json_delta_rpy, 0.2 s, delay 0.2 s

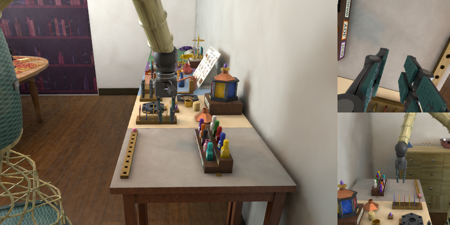R 696 -88 112, 0 0 -100, -96 29 0, 29. Camera 430 -911 494, 29 87 -39, 95 -32 0

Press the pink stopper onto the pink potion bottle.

{"arm": {"position": {"x": -34.5, "y": 32.0, "z": -14.2}}}
